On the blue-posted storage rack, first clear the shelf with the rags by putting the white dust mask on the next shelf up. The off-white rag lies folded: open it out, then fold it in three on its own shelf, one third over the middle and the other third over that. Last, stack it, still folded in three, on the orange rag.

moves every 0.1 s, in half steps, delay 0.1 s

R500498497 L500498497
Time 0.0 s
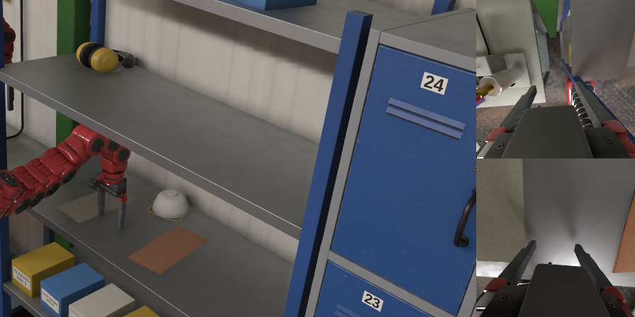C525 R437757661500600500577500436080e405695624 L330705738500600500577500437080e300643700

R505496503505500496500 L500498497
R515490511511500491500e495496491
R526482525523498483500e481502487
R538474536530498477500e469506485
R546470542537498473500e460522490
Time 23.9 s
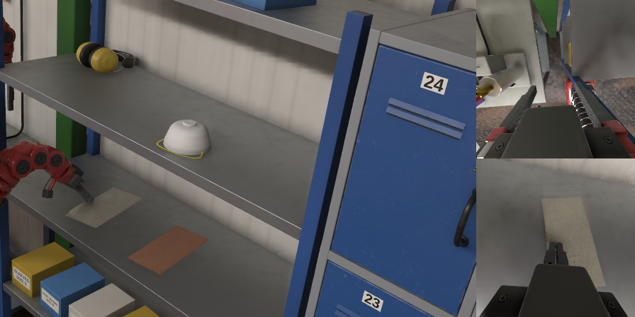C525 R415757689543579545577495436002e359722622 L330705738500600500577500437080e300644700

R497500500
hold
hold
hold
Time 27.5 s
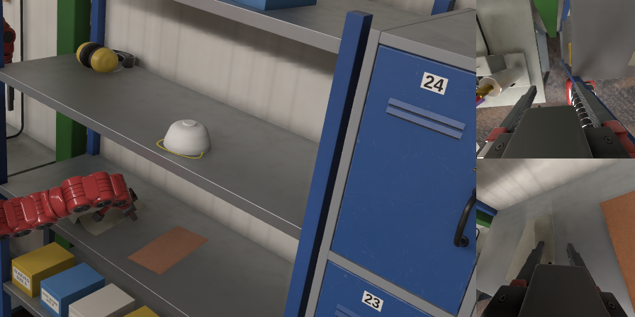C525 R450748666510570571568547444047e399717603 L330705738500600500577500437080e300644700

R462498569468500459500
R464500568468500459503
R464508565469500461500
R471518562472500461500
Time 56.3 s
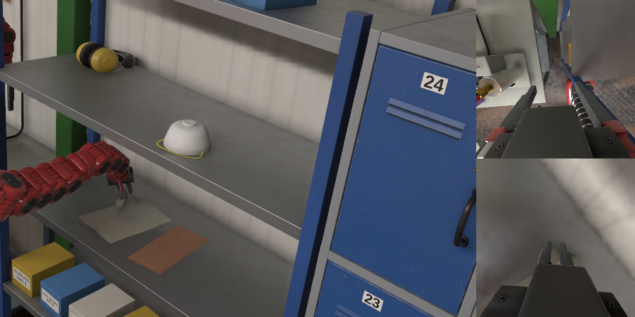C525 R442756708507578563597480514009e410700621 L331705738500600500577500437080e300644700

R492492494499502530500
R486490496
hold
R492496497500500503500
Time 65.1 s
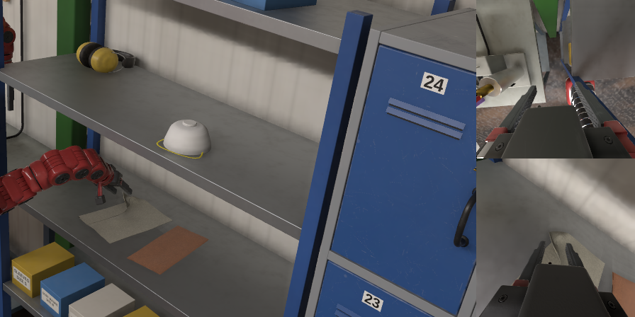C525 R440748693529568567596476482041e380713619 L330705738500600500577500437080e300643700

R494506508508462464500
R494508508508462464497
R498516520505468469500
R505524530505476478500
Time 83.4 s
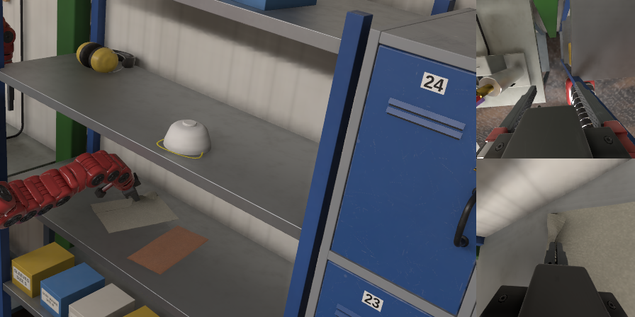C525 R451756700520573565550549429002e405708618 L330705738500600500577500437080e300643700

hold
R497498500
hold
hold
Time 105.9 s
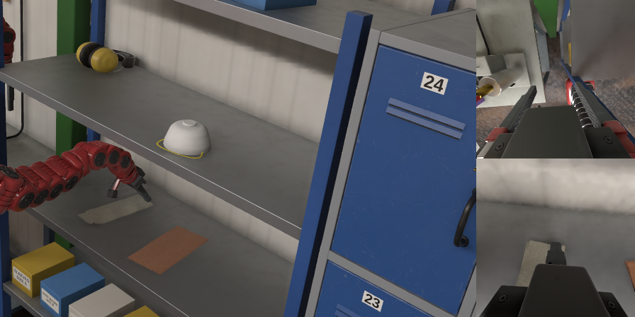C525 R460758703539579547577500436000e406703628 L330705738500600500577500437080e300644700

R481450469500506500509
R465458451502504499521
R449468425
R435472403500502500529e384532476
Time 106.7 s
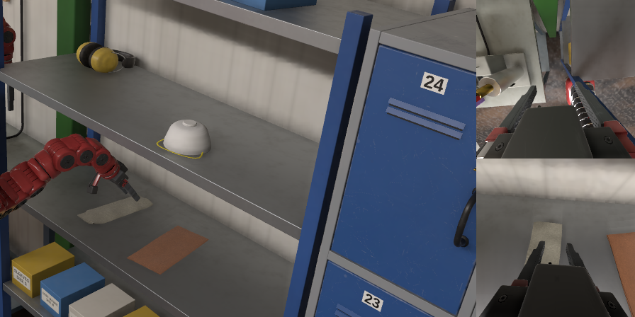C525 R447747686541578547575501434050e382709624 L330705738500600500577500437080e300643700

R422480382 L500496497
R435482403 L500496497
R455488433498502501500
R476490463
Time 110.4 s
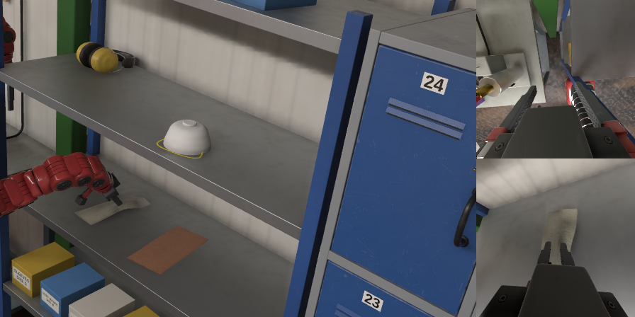C525 R437754689520573565567538436019e381713618 L331705738500600500577500437080e300643700

R500512497486500483500
R508508491490500488500
R512504487493500492500
R508502488496500495500
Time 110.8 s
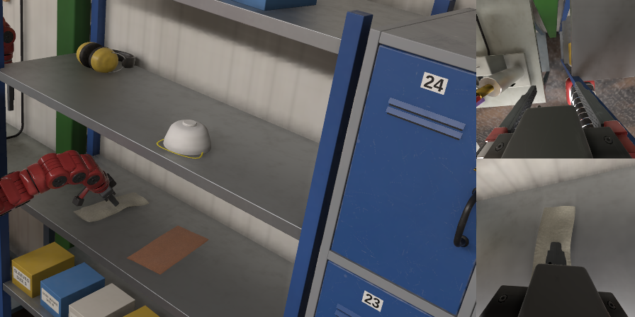C525 R436757689526576560570528434000e378714620 L330705738500600500577500437080e300643700

hold
hold
R500498497
hold
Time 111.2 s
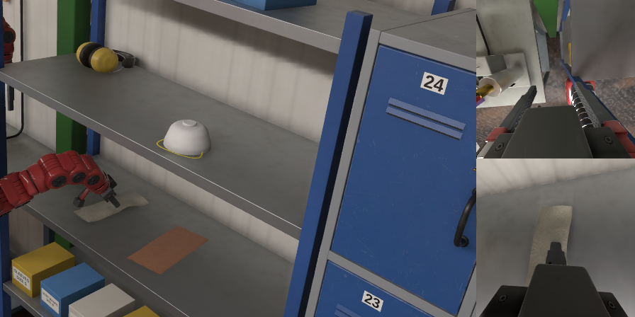C525 R437758688528576558570525433000e378715620 L330705738500600500577500437080e300643700

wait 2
R500482494
R499468496500500500540
R490458516497500497540
R486460539493500492540
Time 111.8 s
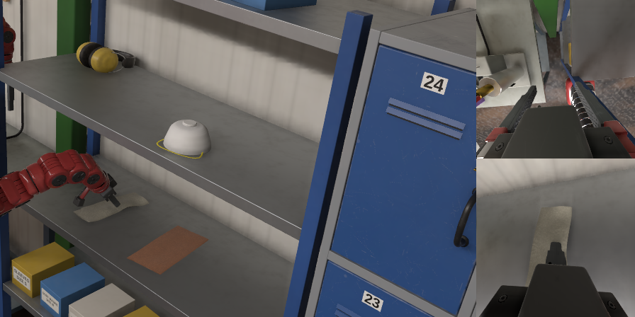C525 R437756688528576558570525433000e378714620 L330705738500600500577500437080e300643700

R494476536491500489540
R510492518488500486540
R520506502488500486540
R519518494490500488538
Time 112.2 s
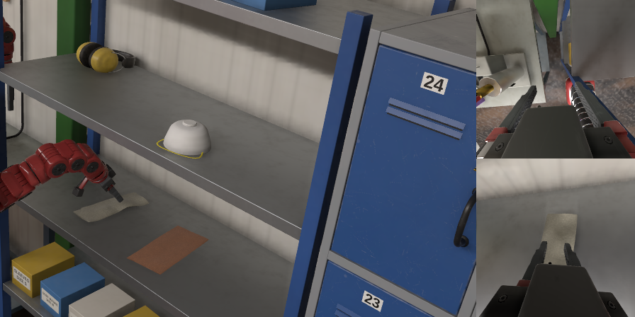C525 R436752693531577555571519432042e378711624 L330705739500600500577500437080e300643700

R510524494
R503528495
R500526497
R497522500
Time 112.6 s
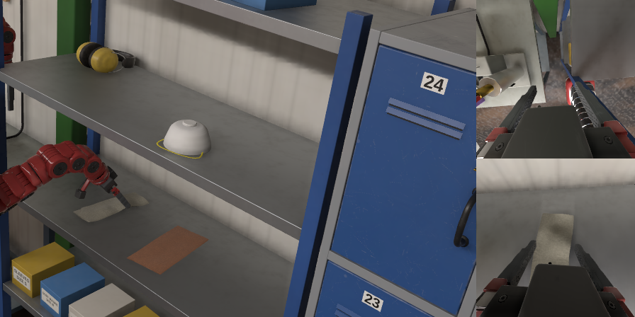C525 R439755692535578551572512432080e378713624 L330705738500600500577500437080e300643700

R498516501
R496510501
R493506504
R490500506501500502500
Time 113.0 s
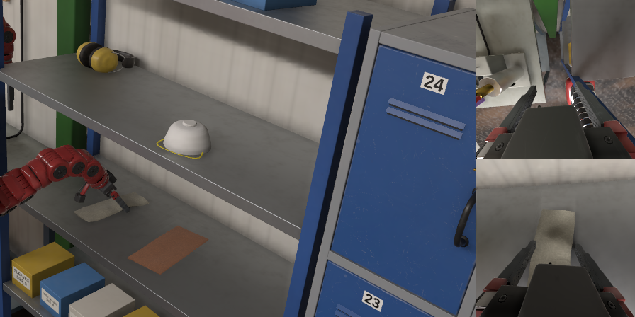C525 R438759693535578551572512432080e378714624 L330705738500600500577500437080e300643700

R488494508510500512500
R487486509521498524500
R491476508531498534500
R492470507535498538500
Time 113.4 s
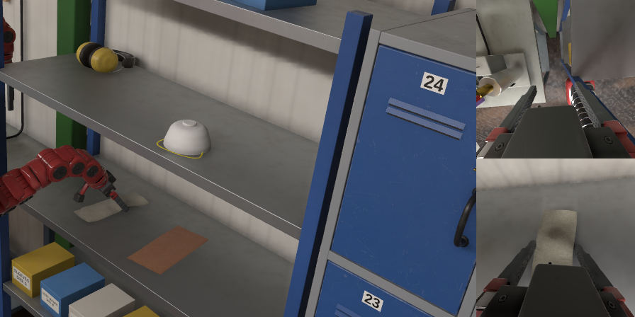C525 R437758693533578553571517432080e379714623 L331705738500600500577500437080e300643700

R492464507540500540500
R495460507538500538500
R495458504534500534500
R493460504528500529500
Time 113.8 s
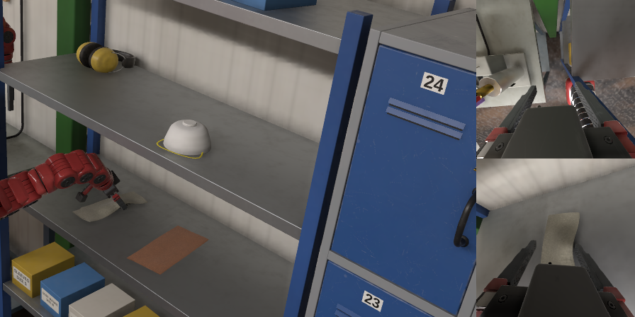C525 R436754695518572567566542437080e384714619 L330705739500600500577500437080e300643700

R488468505e522504489 Le505498503
R487476509e511506498 Le507498505
R484486512
R483494514
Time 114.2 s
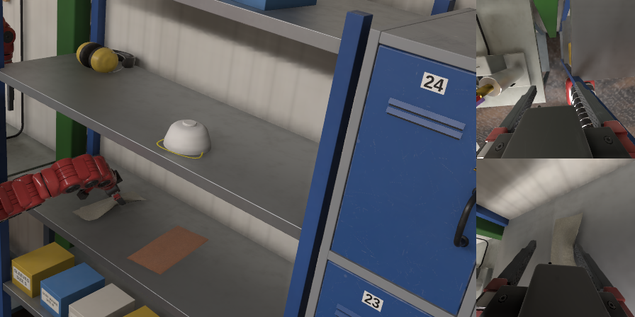C525 R435749696510565575560556443080e387714616 L330705738500600500577500437080e300643700

R483506514
R485514510500500500484
R490522506
R496524501499500498468
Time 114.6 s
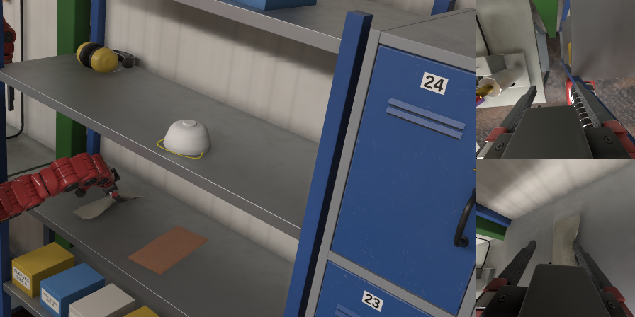C525 R432749698510565575559557443080e386714617 L331705738500600500577500437080e300644700

R502524496497500497500
R508520491496500495468
R510518487495500494500
R513514484495500494480
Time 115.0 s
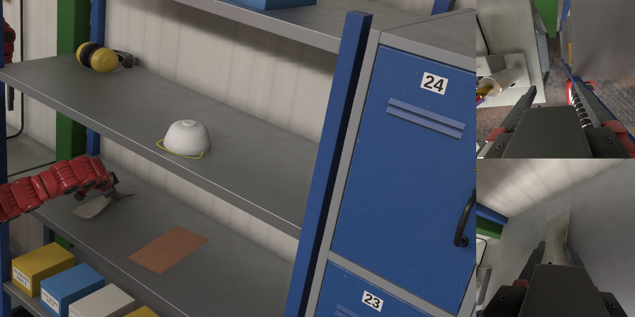C525 R432753699510566575560556442036e386716617 L330705738500600500577500437080e300644700

R514512483
R517512483496500495491
R517512483496500495492
R515512484496500495500
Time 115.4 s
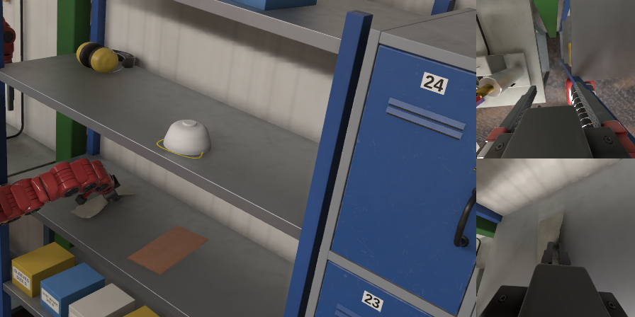C525 R434756697512567573561553441009e387717616 L330705738500600500577500437080e300644700

R511508485496500495495
hold
R503502492497500497500
R502502496
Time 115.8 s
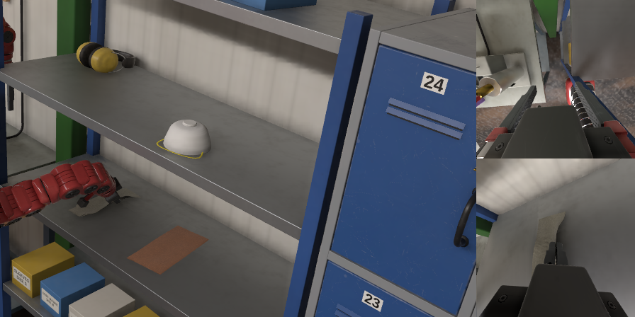C525 R436757695514568572563550441002e387718616 L330705738500600500577500437080e300644700

hold
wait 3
R503500495496500495500
R505498493492500491500
R506496492487500488500
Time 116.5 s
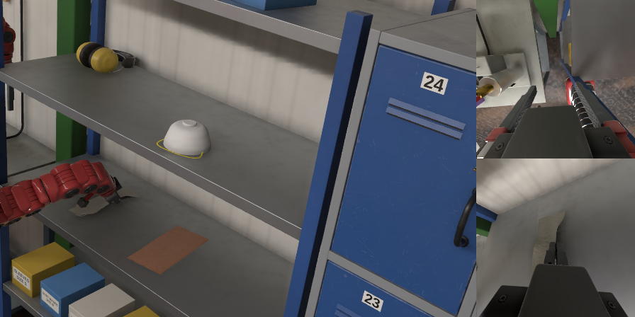C525 R436757695514569572563550440002e387718616 L330705738500600500577500437080e300644700

R506494492485500486500
R506492492485500486500
R505490493487500485500
R505488493487500485500
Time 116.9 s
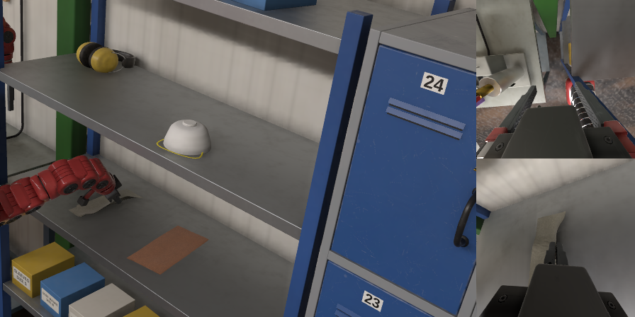C525 R437757694518572567566542437002e386717618 L331705738500600500577500437080e300644700

R505488493487500485500
R509486489486500483500
R517482483487500485500
R529472470490500488500
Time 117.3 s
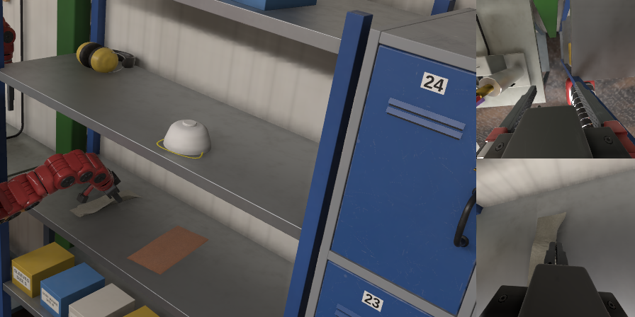C525 R438755693524575562569532435002e384716620 L330705738500600500577500437080e300644700

R546464455
R557460441497498497500
R567462427497494500500
R570472416498488501500
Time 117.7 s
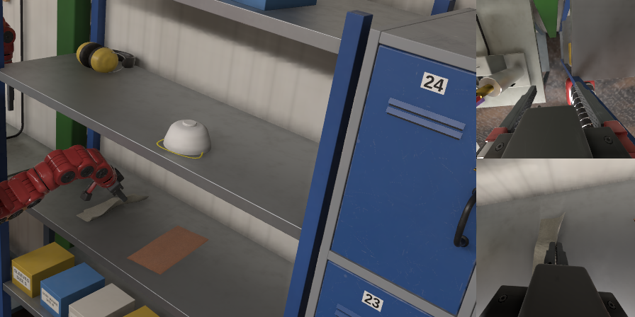C525 R443751688528576559570526434002e386714620 L330705738500600500577500437080e300644700

R575480406500484500500
R577486402500482500500
R577486399500482500500
R577488399500480500500
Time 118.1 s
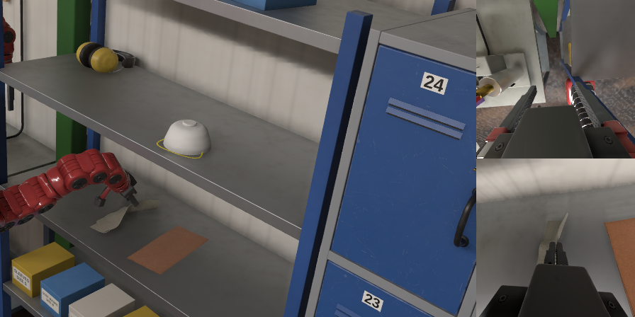C525 R454748676524576560575525438002e397713613 L331705738500600500577500437080e300644700

R577488399500480500500
R578490407503484503500
R579492417502488506500
R579494429505492509500
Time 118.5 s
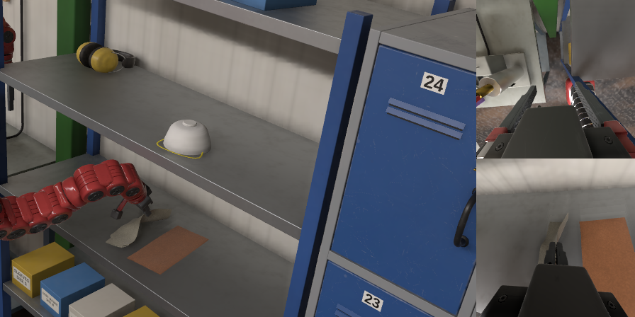C525 R466746661518576562580525446002e411712602 L331705738500600500577500437080e300644700

R581496438506496510500
R578500444509498511500
R576500448510500512500
R567512453510500515500
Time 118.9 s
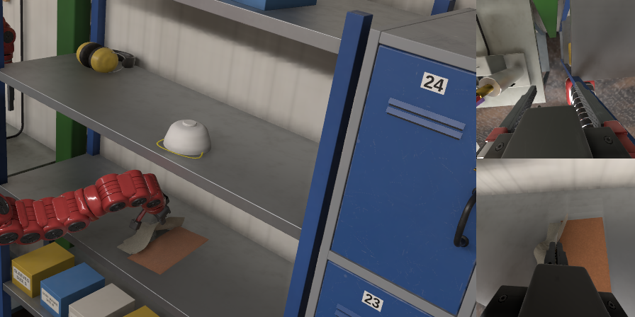C525 R478746652512576564581530449002e425708590 L331705738500600500577500437080e300644700

R563520457510500515500e592448413
R551532459510500515500e581448420
R547538462508502512500
R538540467507504508500
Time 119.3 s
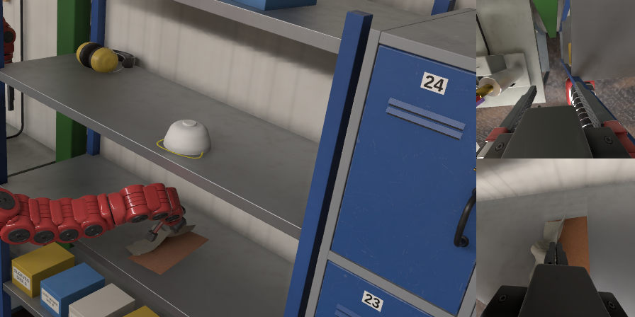C525 R487749646505573568579539452002e439701577 L331705738500600500577500437080e300644700

R527540477504504505510
hold
R510510494500502500513
R511500491495500494500
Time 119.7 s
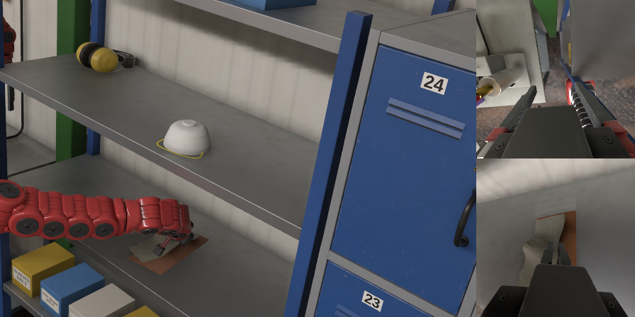C525 R493755642504571570576543452012e446698571 L331705738500600500577500437080e300643700

R520492486491500487504
R530478477485500476500e493484504
R530466474481500469505
R508462475481504472500
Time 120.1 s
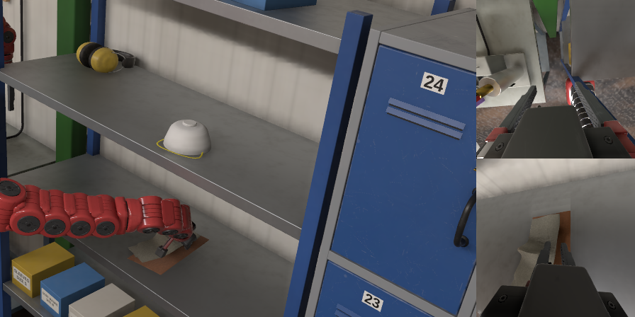C525 R496755640507573568578538451020e446696571 L331705738500600500577500437080e300643700

R478466477485510479510e420532529
R456466480488518484500e395540553
R445466479492522488500
R439466478492524491500
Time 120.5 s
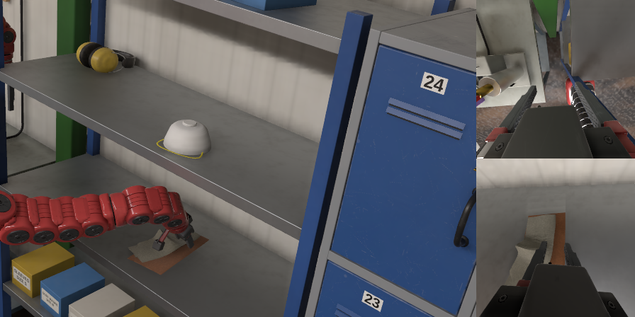C525 R495751637519577560581523446035e436700575 L331705738500600500577500437080e300644700

R437468472492526491510
R430476470491526492500 L499498498
R423480469489526493500
R417482468489526493500
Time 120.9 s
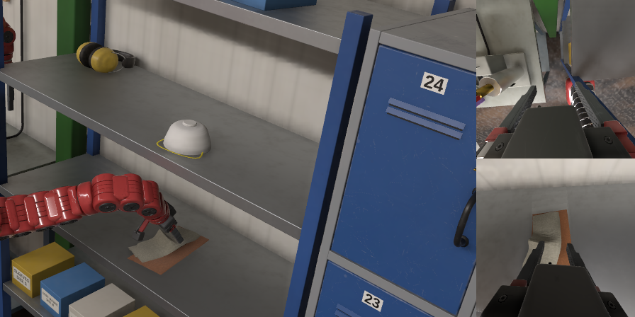C525 R486745634531578555575516436045e417703590 L331705738500600500577500437080e300644700

R410478469487528490510e374480595
R399474468485530489500e361482590
R395474467484532490505
R399474468485530489500e370504564 L499498498
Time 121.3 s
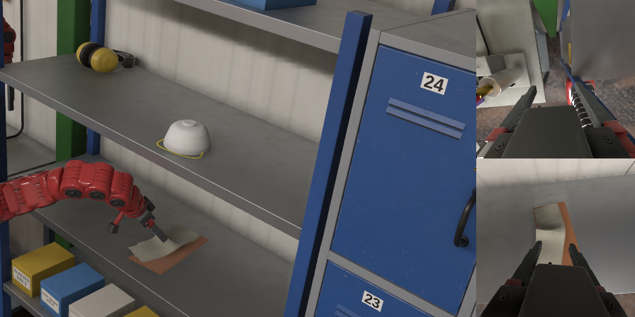C525 R474742629542579546565509425055e398701604 L331705738500600500577500437080e300644700

R418474475487524490500e397518543
R447480485491516492500e434520525
hold
R490490498
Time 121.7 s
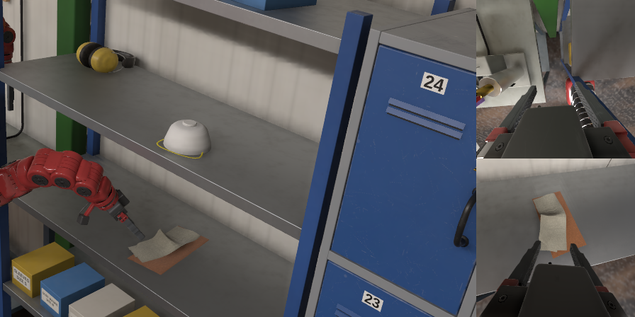C525 R461739624551579534554501416060e381702612 L330705739500600500577500437080e300644700

hold
hold
hold
R506512510495494497507
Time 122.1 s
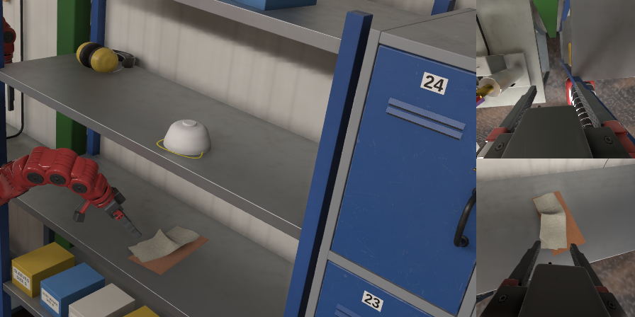C525 R459738624552579532553500415060e379702612 L331705738500600500577500437080e300644700

R511530522489488491517
R518552537483480486500e495550494
R521566543480476483508e495566488
R517578538481478484500e495570485
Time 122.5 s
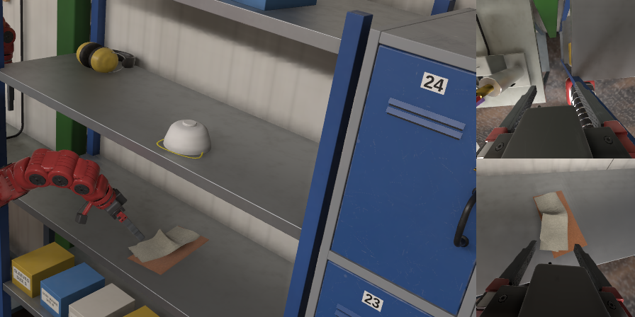C525 R461741627553579531557494418077e379705612 L331705738500600500577500437080e300644700

R512584526485484489500
R510572512493490492500
R510556499
R510534487500494497500
